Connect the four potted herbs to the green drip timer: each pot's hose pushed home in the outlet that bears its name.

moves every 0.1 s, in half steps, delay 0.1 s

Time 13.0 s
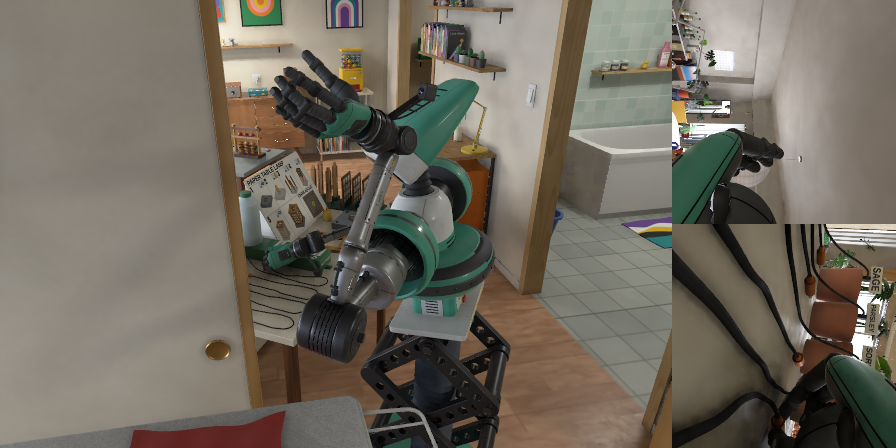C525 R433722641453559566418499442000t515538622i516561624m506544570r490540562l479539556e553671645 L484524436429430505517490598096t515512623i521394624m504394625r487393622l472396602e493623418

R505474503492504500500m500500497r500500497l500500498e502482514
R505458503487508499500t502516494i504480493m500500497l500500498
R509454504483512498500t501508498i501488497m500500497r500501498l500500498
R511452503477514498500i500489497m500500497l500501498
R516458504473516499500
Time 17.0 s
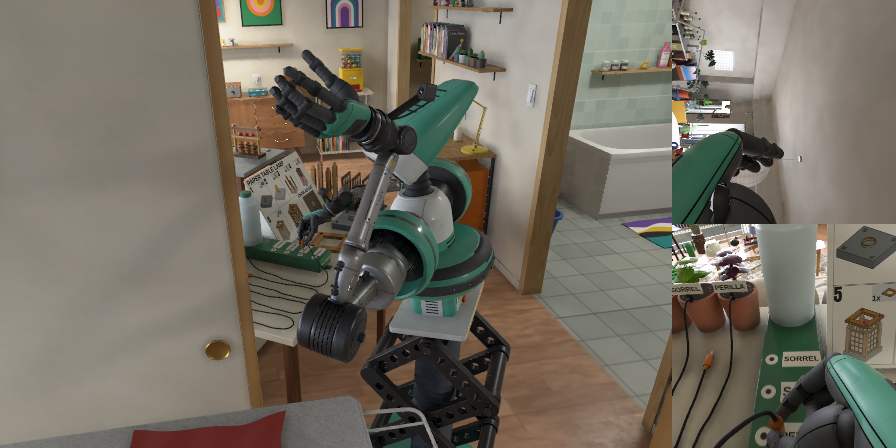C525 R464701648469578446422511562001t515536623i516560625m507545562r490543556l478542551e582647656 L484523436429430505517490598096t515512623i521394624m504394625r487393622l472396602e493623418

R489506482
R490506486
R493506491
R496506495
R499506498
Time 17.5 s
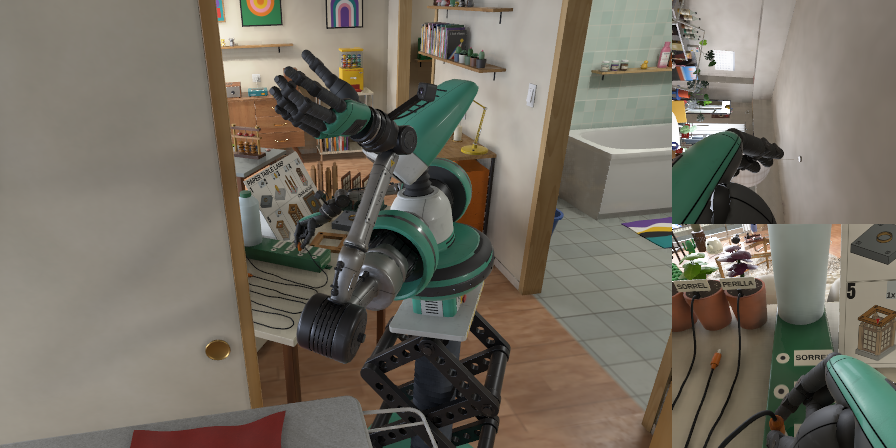C525 R461703645469579446422512562001t515536623i516560625m507545562r490543556l478542551e580650655 L484523436429430505517490598096t515512623i521394624m504394625r487393622l472396602e493623418

hold
R500504500
R500504500
R500504500
R500504500
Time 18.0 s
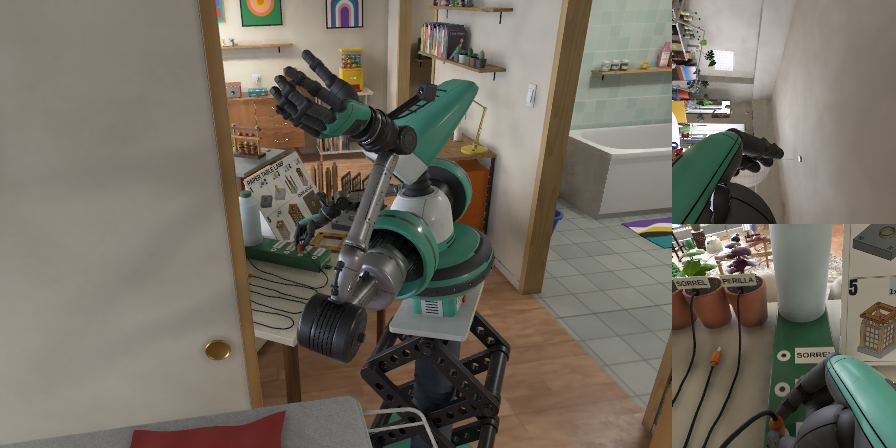C525 R461704645469579446422512562001t515536623i516560625m507545562r490543556l478542551e579651655 L484523436429430505517490598096t515512623i521394624m504394625r487393622l472396602e493623418

R502506499
R502506499
R500508500t501513495i502486495
R500510500t501516494i502483494
R500510500499500498500t501519493i503480492
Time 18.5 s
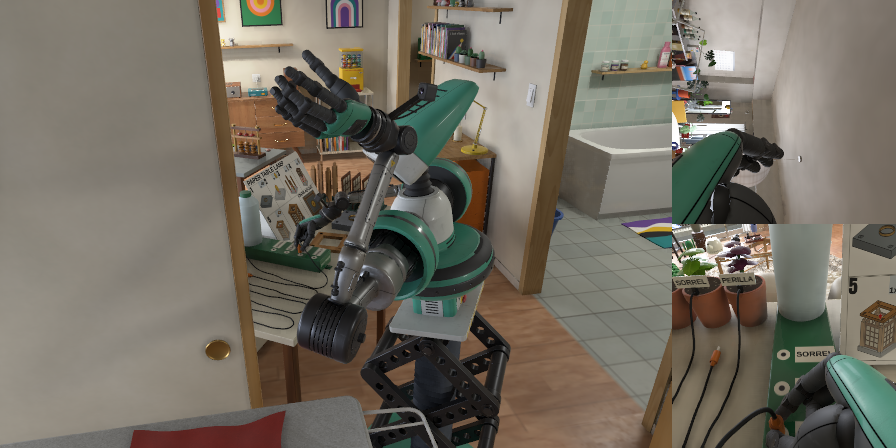C525 R461705645469578446422511562001t516537623i516560625m507545562r490543556l478542551e579651655 L484523436429430505517490598096t515512623i521394624m504394625r487393622l472396602e493623418

R502512499t502522491i504478490
R502514499t502525490i505475489
R502514499t502527488i505473487
hold
hold
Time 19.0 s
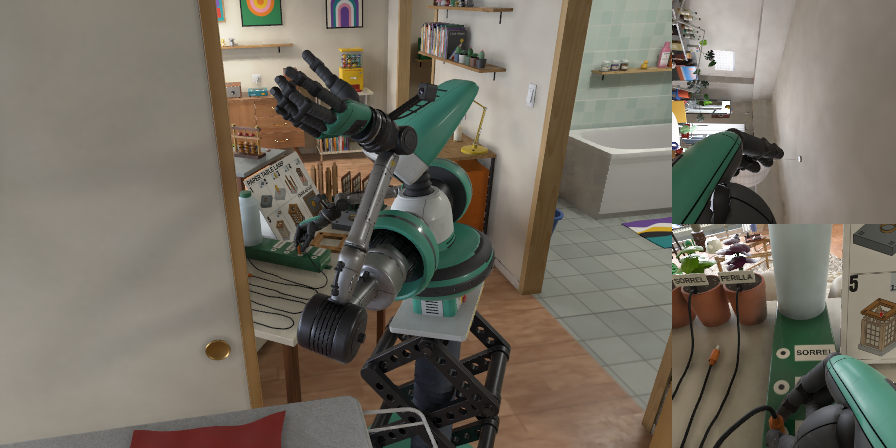C525 R461706645469578446422511562000t516537623i516559625m507545562r490543556l478542551e579652655 L484524436429430505517490598096t515512623i521394624m504394625r487393622l472396602e493623418

hold
R502512499501500502500
R504514499501500504500
R504516499501500504500
R503518497503500503500
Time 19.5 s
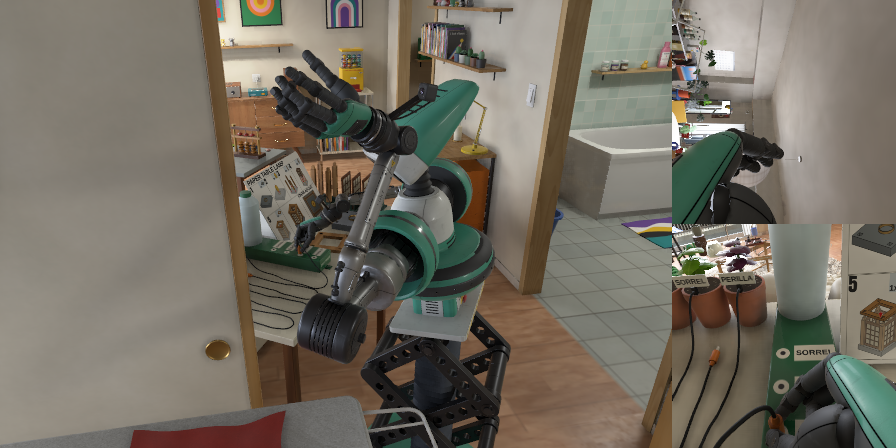C525 R461706645467578447422509562000t516537623i517560625m507545562r490543556l478542551e580652655 L484524435429430505517490598096t515512623i521394624m504394625r487393622l472396602e493623418

R502522499503500503500
R502524499
R502526499
R502528499
R502524499
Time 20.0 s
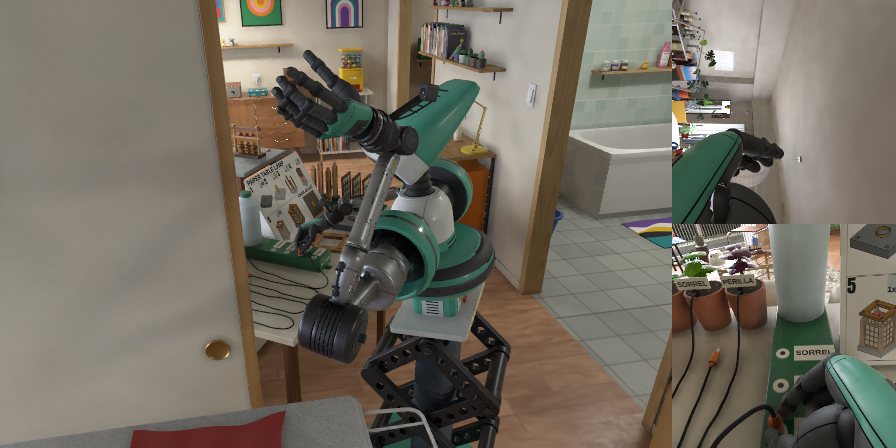C525 R462708645464578448422505562000t517537623i517559625m507545562r490543556l478542551e581652654 L484524435429430505517490598096t515512623i521394624m504394625r487393622l472396602e493623418

R502526499501500498500t502527487
hold
hold
hold
R501514498
R501506498
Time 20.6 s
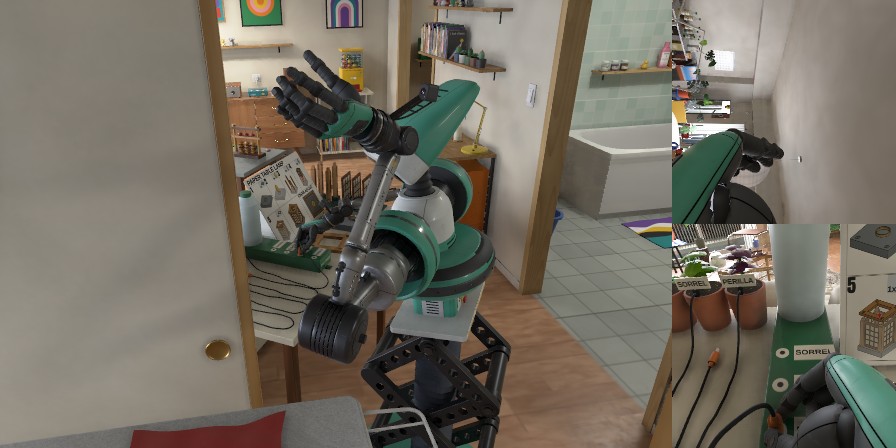C525 R462708645463578449422504562000t518537623i517559624m507545562r490543556l478542551e581652654 L484524435429430505517490598096t515512623i521394624m504394625r487393622l472396602e493623418

R501500498
R501496498
R502496499
R502496499
hold
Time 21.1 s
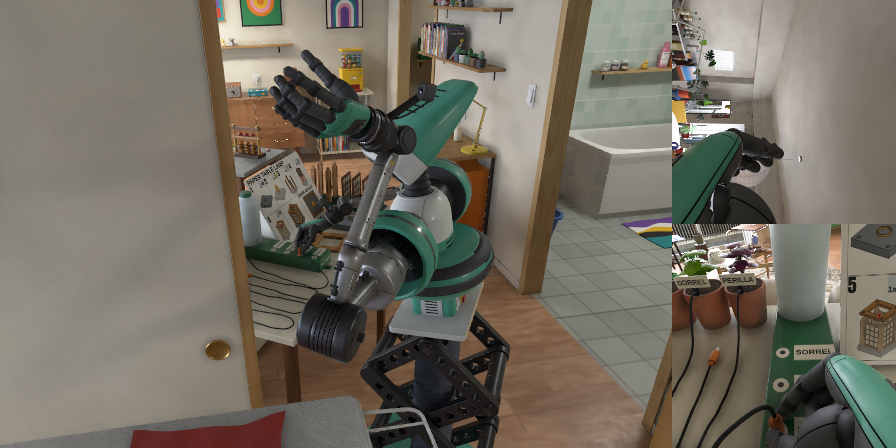C525 R462708645465578448422506562000t516537623i517560625m507545562r490543556l478542551e581651655 L483523436429430505517490598096t515512623i521394624m504394625r487393622l472396602e493623418

hold
R502500499
R502504499t503521492i503479491
Rt501507498i501493498
Rt499500500i499500500
R499502498t498499500i497501500
Rt499498500i499501500
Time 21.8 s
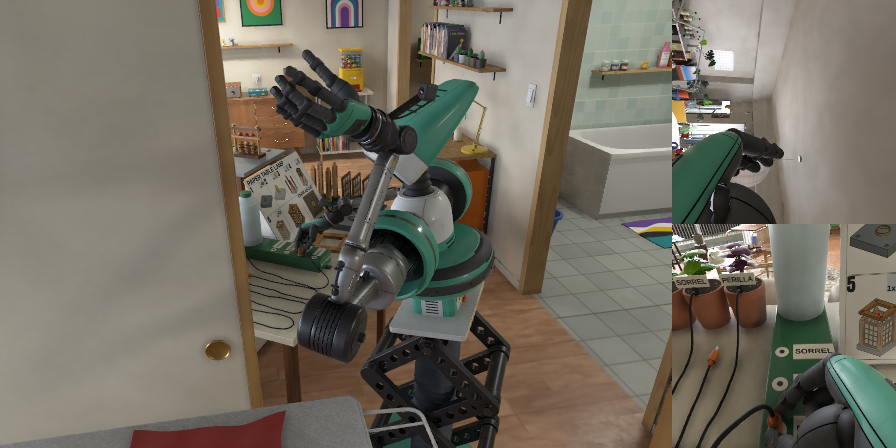C525 R462708645465578448422506562002t517537623i518561625m507545562r490543556l478542551e581651655 L484523436429430505517490598096t515512623i521394624m504394625r487393622l472396602e493623418

Rt499498500i499501500
Rt500492500i500505500m500499502r500499501l500499501
Rt500491500i499508499m500499506r500499502l500500503
Rt500492501i499506500m500500507r500498506l500499504
Ri498502500m500500506r500499504l501497504
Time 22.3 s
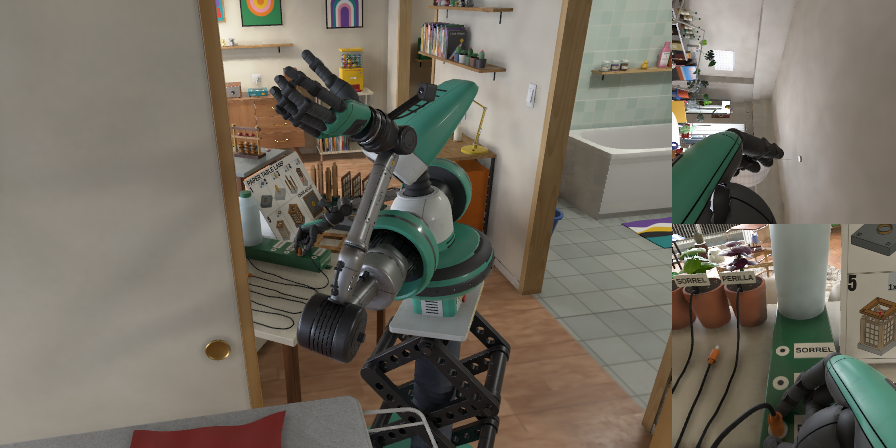C525 R462708644465578448422506562011t516529624i517567625m507544565r490542557l478541552e581652654 L484523436429430505517490598096t515512623i521394624m504394625r487393622l472396602e493623418

Rm500500505l501498505
R503494503m500500502r500498503
R506488507m500500502r500498503
R508480512502500501500m500500502r500499503l500500502
R508474514504498501500
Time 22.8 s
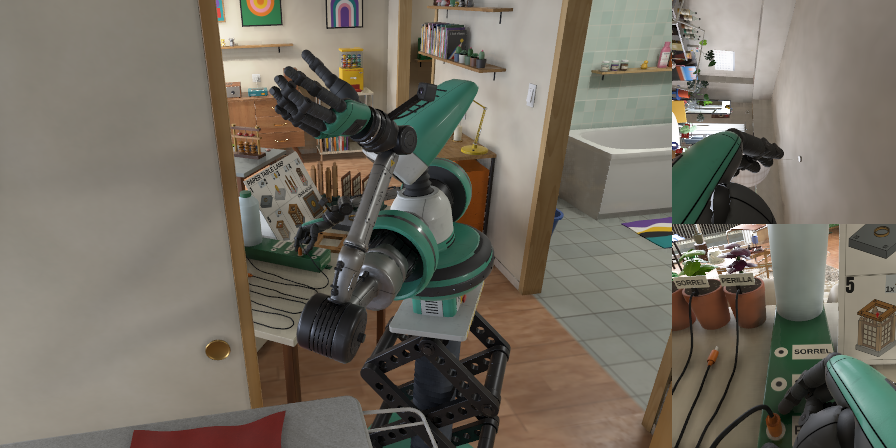C525 R462707645465578448422506562017t515525625i515570625m507544572r490539563l479539558e582650655 L484523436429430505517490598096t515512623i521394624m504394625r487393622l472396602e493623418

R505468511509492502500r500501501
R498464507516488504500r500501501
R489464499522484506500m499500501r500501501
R481468491526480505500
R478470487528478505500
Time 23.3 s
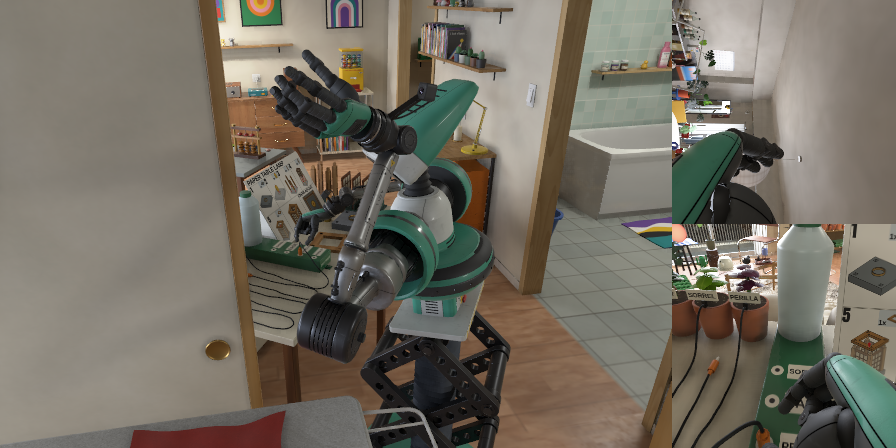C525 R463699648466583455417496555017t515525625i515569625m506544574r490540566l478539560e583646656 L484523436429430505517490598096t515512623i521394624m504394625r487393622l472396602e493623418

R476470488531478506500
R475472486529478508500
R475476484529478507500
R473484485529478507500
R470490483529478507500
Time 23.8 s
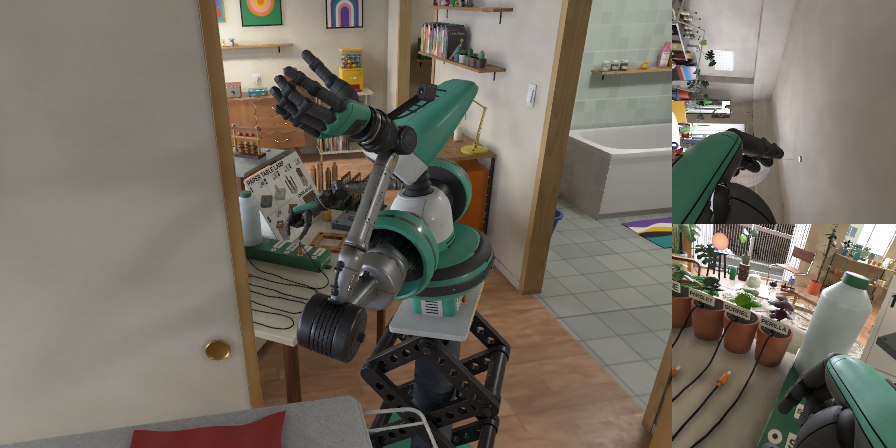C525 R456692645469591473408479533017t515525625i515569625m506544574r490540566l478539560e578650656 L484523436429430505517490598096t515512623i521394624m504394625r487393622l472396602e493623418

R468498482529478507500
R468504482531478506500
R468508482531478506500
R466508482529478507500
R466508482529478508500
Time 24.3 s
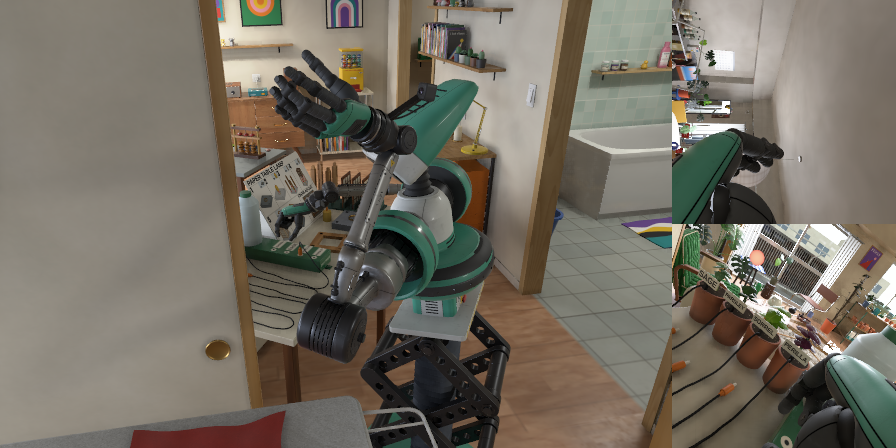C525 R447692641468594492405468506017t515525625i515569625m506544574r490540566l478539560e570655655 L484523436429430505517490598096t515512623i521394624m504394625r487393622l472396602e493623418

R468508482529478508500
R468508482529480507500e470506496
R468506482529480507500
R468506482529478507500
R468510482529478507500
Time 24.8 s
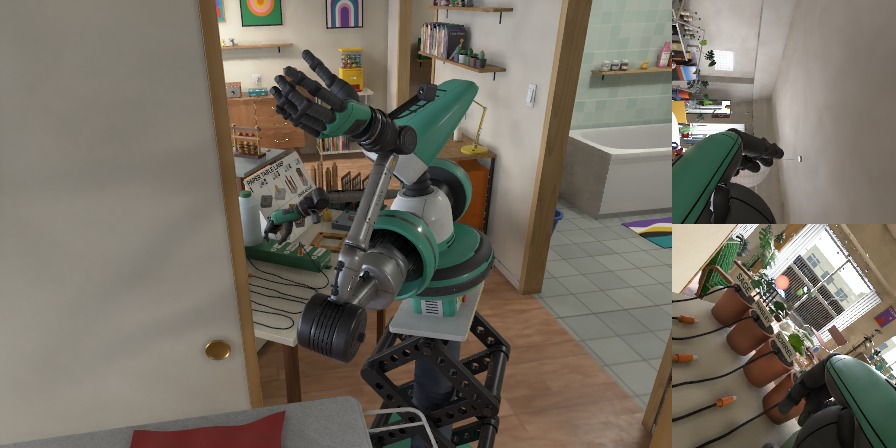C525 R438694637462592511409465477017t515525625i515569625m506544574r490540566l478539560e561658653 L484523436429430505517490598096t515512623i521394624m504394625r487393622l472396602e493623418

R467508484529478507500
R468508482529478507500
R468508482531478508500
R469510484531478508500
R470512483529478507500
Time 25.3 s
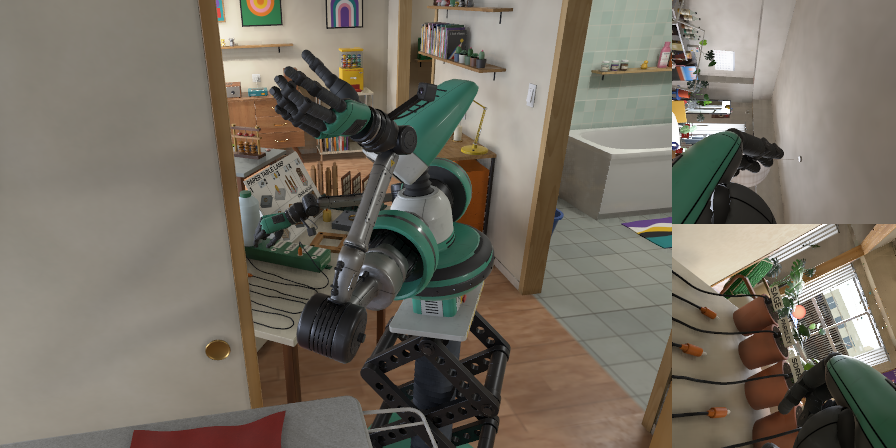C525 R429696633453584527419471449017t515525625i515569625m506544574r490540566l478539560e552660651 L484523436429430505517490598096t515512623i521394624m504394625r487393622l472396602e493623418

R473518485529478507500
R475524486529478507500
R478528487529478507500
R480532489529478507500
R480534489529478507500
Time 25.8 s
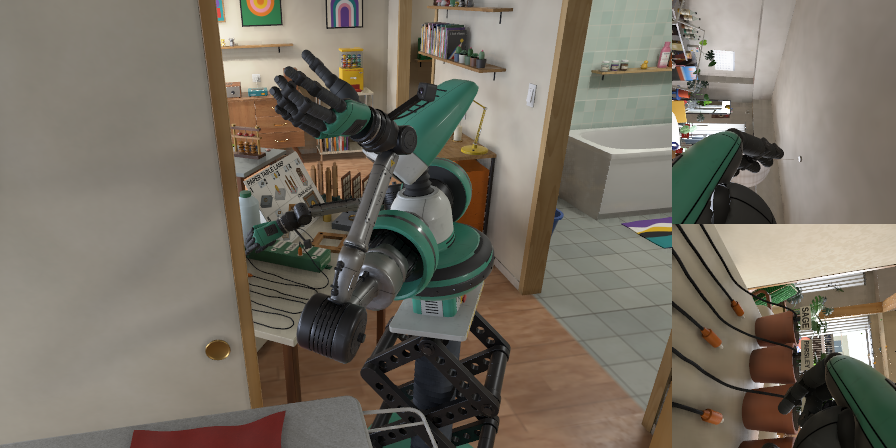C525 R421701629441572538434484427017t515525625i515569625m506544574r490540566l478539560e545661649 L484523436429430505517490598096t515512623i521394624m504394625r487393622l472396602e493623418

R483532492526482505500
R485528492520484505500
R490518494514488505500
R495510497509494502500
R498504499504498501500
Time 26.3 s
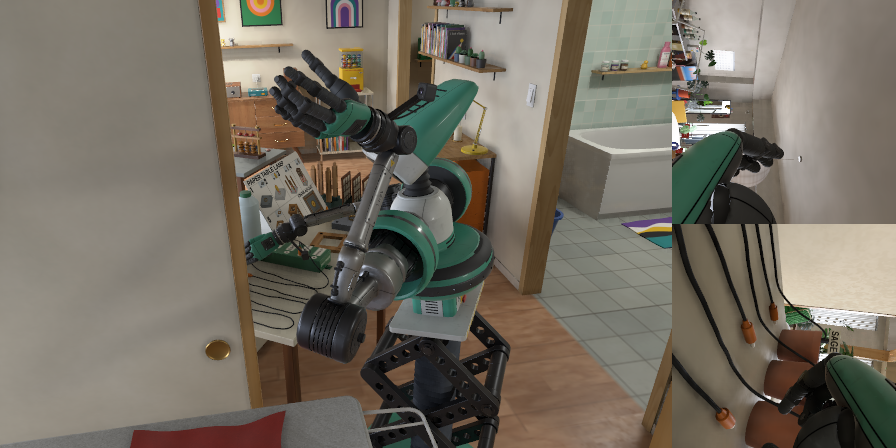C525 R416709627431560541447498415017t515525625i515569625m506544574r490540566l478539560e540660647 L483523436429430505517490598096t515512623i521394624m504394625r487393622l472396602e493623418

hold
hold
hold
R500510500t500503500i500499500
R500522500t500510498i501492498m500500499r500500499l501500498
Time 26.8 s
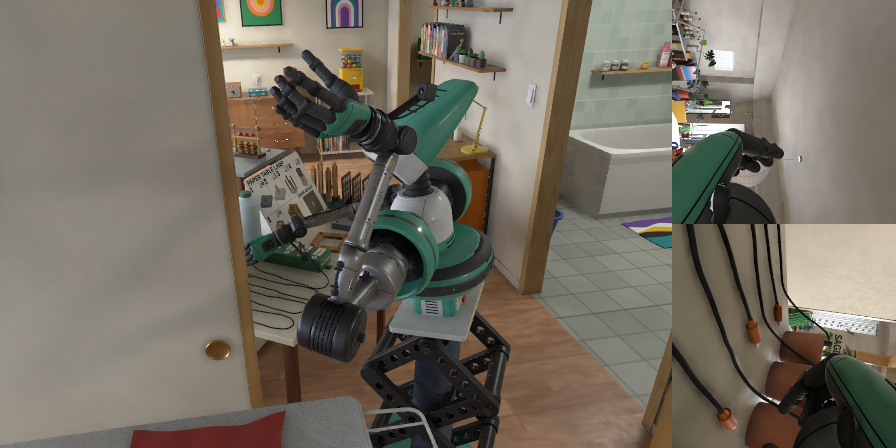C525 R416709627431559542448499415017t515525625i515569625m506544574r490540566l478539560e540661646 L484523436429430505517490598096t515512623i521394624m504394625r487393622l472396602e493623418

R500532500t500503500i501498500m501500500r499500500l501500500
R500538500t500508498i501492498m500500498r500500499l500500499
R502536499t499495501i499502501m500500501r500500501l500500501
R500530500t500495501
R500522500
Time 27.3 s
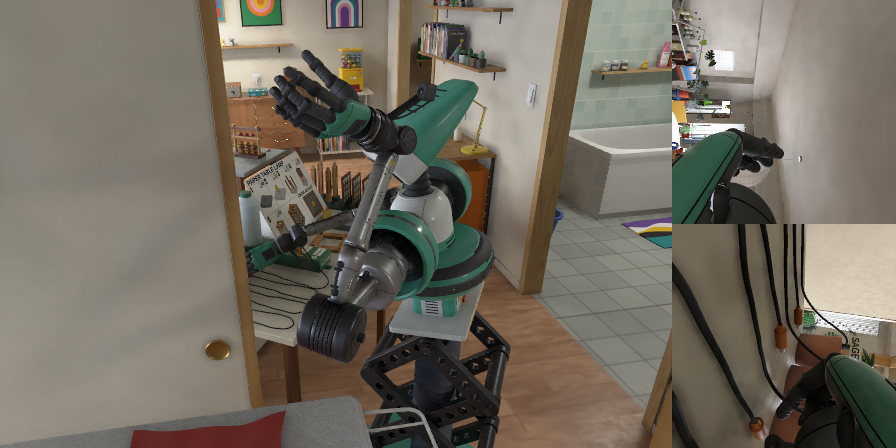C525 R416718627431559542448499415009t515530624i516565625m506543574r490540566l479539559e539664644 L483523436429430505517490598096t515512623i521394624m504394625r487393622l472396602e493623418

R500516500t500498500
R500512500
R500510500
hold
hold
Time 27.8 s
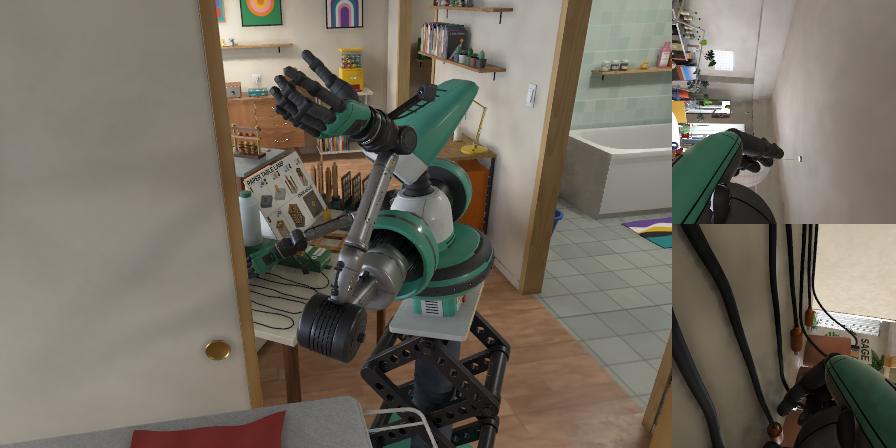C525 R416722627431559542448499415014t514526624i515567625m506543574r490540566l479539560e538665643 L484523436429430505517490598096t515512623i521394624m504394625r487393622l472396602e493623418

hold
Rt501501500i500499500
Rt502513497i502488497m500500498r500500498l500500498
R500502500t504524492i504477492m500500497r500500497
Rt504529489i505472488m500500497r500500497l501500497
Rm500500497r500500497
Rm500500497r500500497l501501497
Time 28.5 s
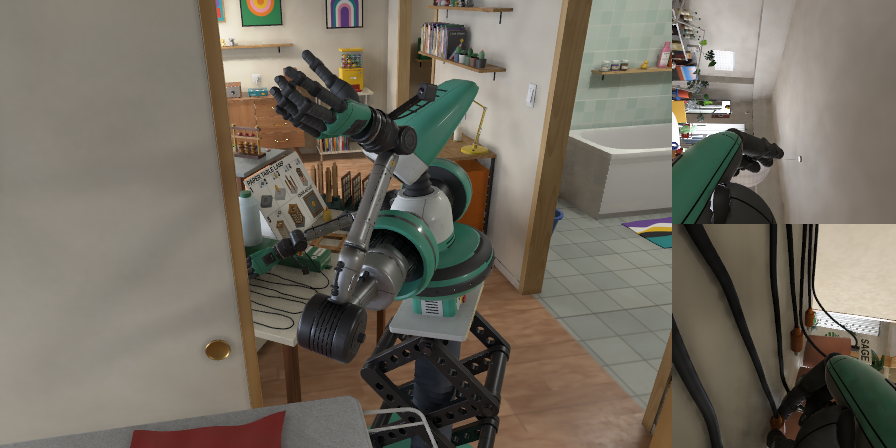C525 R416722627431559542448499415000t515537622i516559623m506544571r490540563l479539557e538665643 L484524436429430505517490598096t515512623i521394624m504394625r487393622l472396602e493623418

Rt503523490i504476489m500500497r500500497
Rm500500497r500500497l500500498
R502500501i504476489m500500497r500501497l500500498
R504498501498502499500
R504484505493504498500t505522490m500500497r500501498l500501498
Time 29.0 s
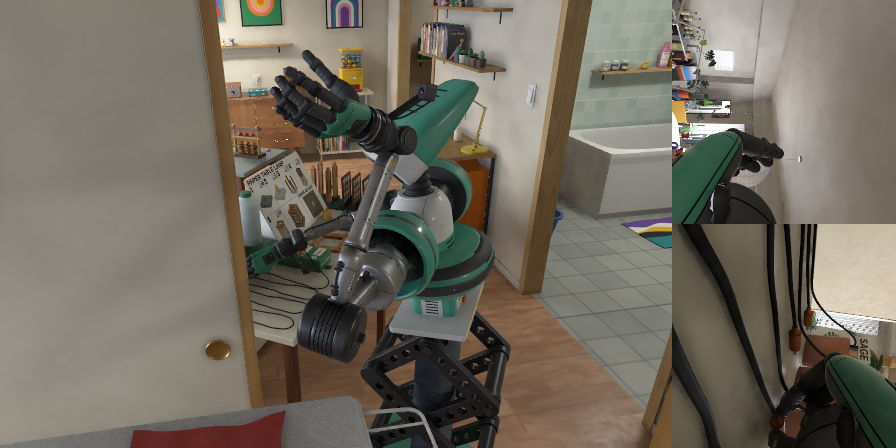C525 R416722627431559542448499415000t514537622i517559624m506544566r490541559l479540553e538665643 L484524436429430505517490598096t515512623i521394624m504394625r487393622l472396602e493623418

R502464508491508496500t504516494i503483493m500500497r499501498l500501498
R505452509486512495500t503508498i502490497
R509450510480514495500t502507498i502491498m500501498r500501499l500501499
R508450514476518496500t501508498r500501499
R509454518474520495500t501510497i501489497r500502499
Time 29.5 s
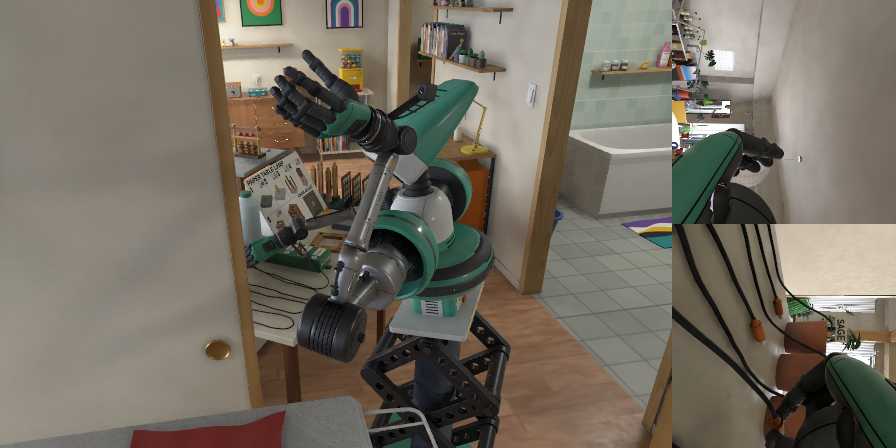C525 R417712629437567540439490421002t516535623i517560624m507544563r490542556l478542551e541663645 L484523436429430505517490598096t515512623i521394624m504394625r487393622l472396602e493623418

R512458520473522493500
R512458520471522493500
R512458520471522493500t501511496
R512458520471522492500
R512460520471522492500
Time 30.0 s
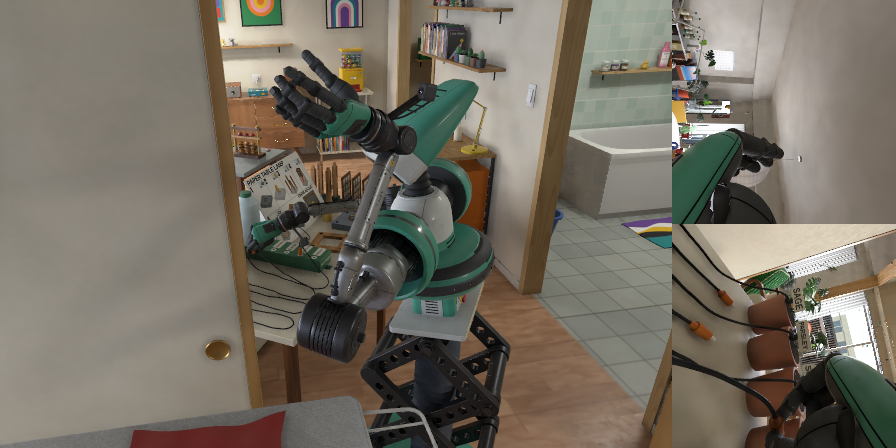C525 R421701634449580532424475440001t516536623i516559625m507545562r490543556l478542551e545662648 L484523436429430505517490598096t515512623i521394624m504394625r487393622l472396602e493623418

R510460522471522493500
R510460522473522493500
R512462522473522493500t500511497i502488496
R512468522471522493500
R512478522471522493500
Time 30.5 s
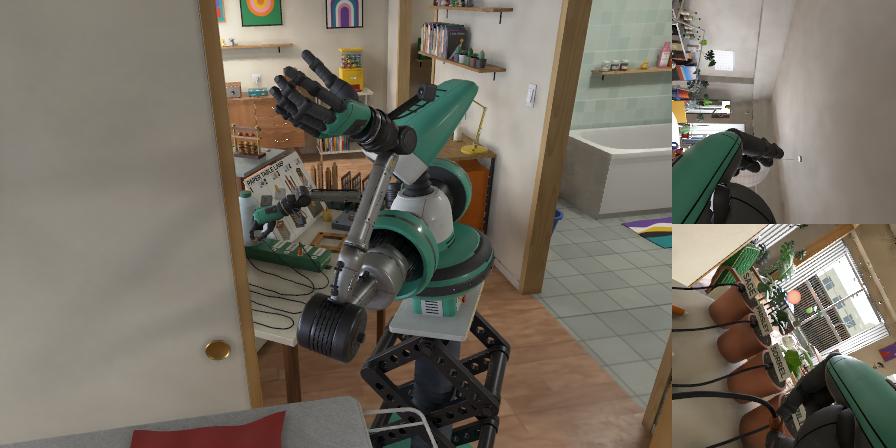C525 R424691639460590519412468466001t516536623i516560625m507545562r490543556l478542551e547660650 L483523436429430505517490598096t515512623i521394624m504394625r487393622l472396602e493623418

R512486522471522493500
R513492523471522492500
R515498525471524492500
R513498525473524493500
R515500523473522493500
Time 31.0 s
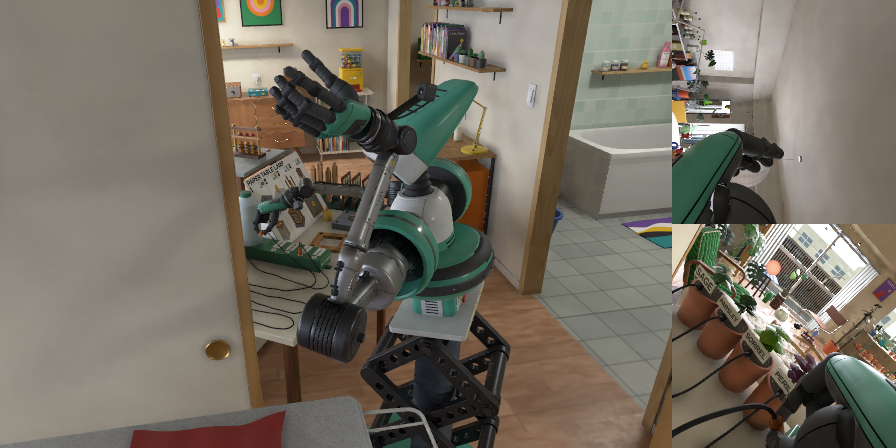C525 R428688645468595501405469495001t515536623i516560625m507545562r490543556l478542551e550659651 L483523436429430505517490598096t515512623i521394624m504394625r487393622l472396602e493623418

R515500523471522493500
R515500523471522493500
R513498525471522493500
R513500525471522493500
R515502525471522492500e510492506
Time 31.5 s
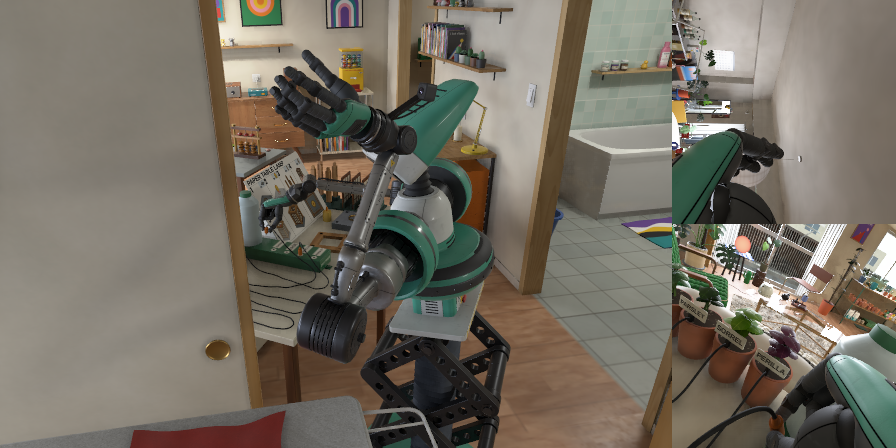C525 R432688651472594481405477523001t515536623i516560625m507545562r490543556l478542551e552659651 L484523436429430505517490598096t515512623i521394624m504394625r487393622l472396602e493623418

R515500523471522492500
R515500523471522493500
R515504523473522493500
R515508523473522493500
R514516521473520493500
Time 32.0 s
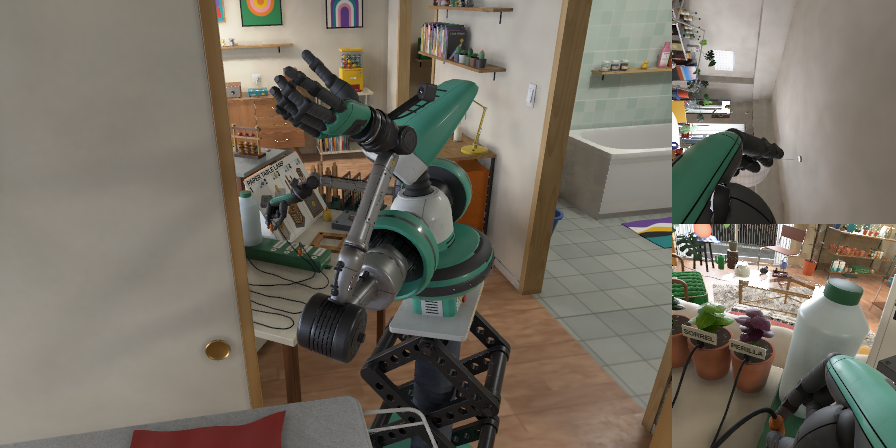C525 R436689656472588462412492546001t515536623i516560625m507545562r490543556l478542551e555658652 L484523436429430505517490598096t515512623i521394624m504394625r487393622l472396602e493623418

R513530517474520495500
R510542514478518494500
R505546511482514495500
R504542507487510497500
R504528505491508498500
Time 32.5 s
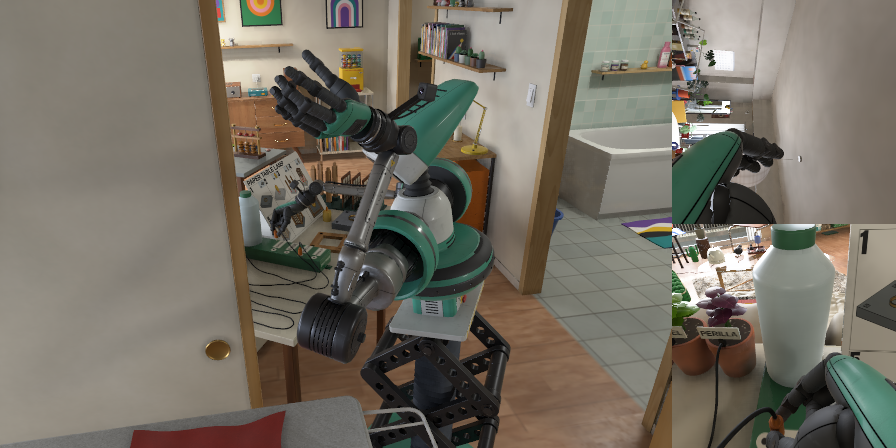C525 R439698660469580449420508560001t515536623i516560625m507545562r490543556l478542551e556660652 L484523436429430505517490598096t515512623i521394624m504394625r487393622l472396602e493623418

R503514503496504499500
R500504500
R500500500500500500500
R500500500
hold
R499500498
R496500495
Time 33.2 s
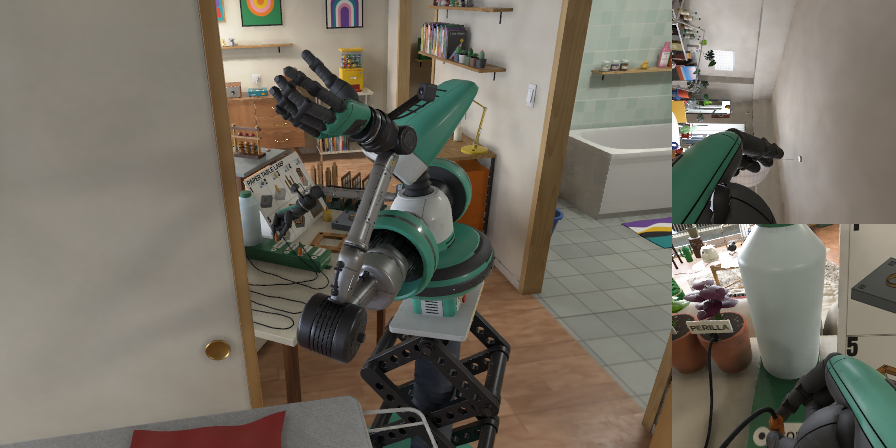C525 R439701660468579447422510562001t515536623i516560625m507545562r490543556l478542551e557662651 L484523436429430505517490598096t515512623i521394624m504394625r487393622l472396602e493623418

R493502490502500501500
R489502484503500503500
R489504482503500503500
R491506484503500503500
R494508487503500503500
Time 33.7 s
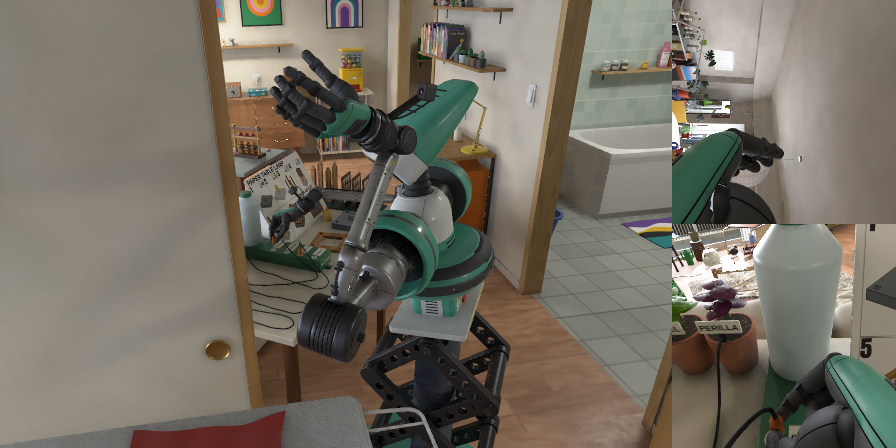C525 R437702657467579449422507562001t515536623i516560625m507545562r490543556l478542551e556663650 L484523436429430505517490598096t515512623i521394624m504394625r487393622l472396602e493623418

R496506493
R498506499
R500504500
R500504500
R500504500
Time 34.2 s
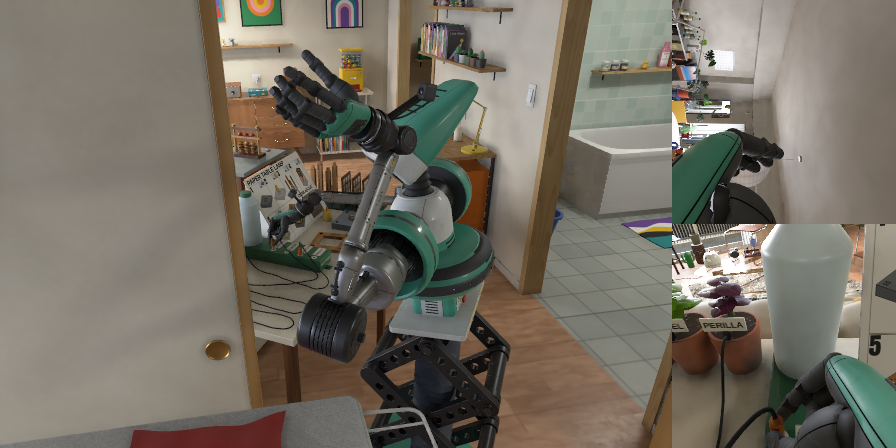C525 R436704655466579449422506562001t515536623i516560625m507545562r490543556l478542551e556664650 L483523436429430505517490598096t515512623i521394624m504394625r487393622l472396602e493623418

R502504499
R502504499
R500504500
R500504500
R500506500
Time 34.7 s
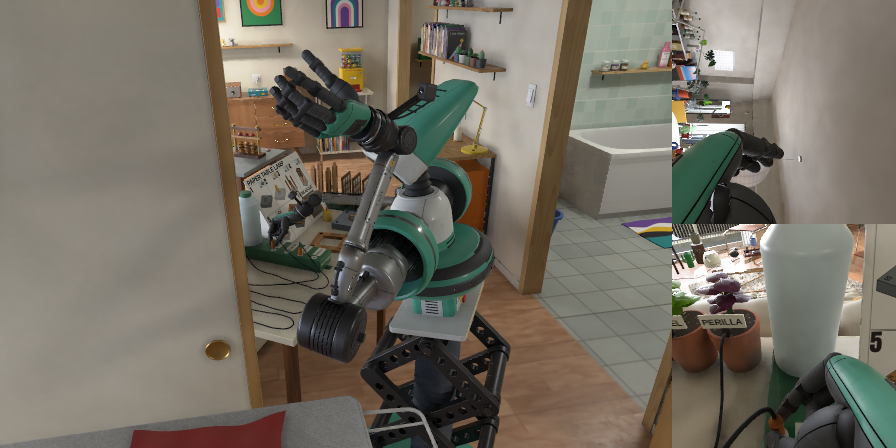C525 R436705655466579450422506562001t515536623i516560625m507545562r490543556l478542551e556664649 L484523436429430505517490598096t515512623i521394624m504394625r487393622l472396602e493623418

R500506500
R500508500t500512496i502487495
R500510500t500515495i503484494
R500510500t501518493i504481492
R499512498t501521491i504479491
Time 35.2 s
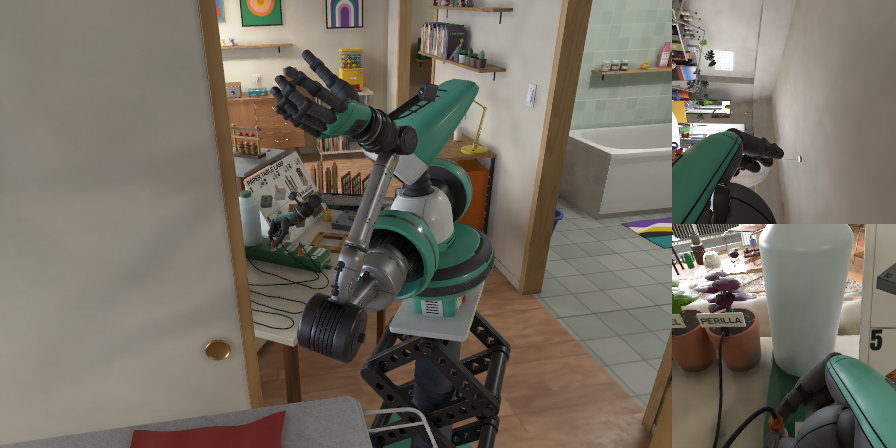C525 R436706656465579450422505562001t515536623i517559625m507545562r490543556l478542551e555665649 L484523436429430505517490598096t515512623i521394624m504394625r487393622l472396602e493623418

R499512498t502524490i503476489
Rt502526488i499474487
Rt507525489
hold
Rt511526489
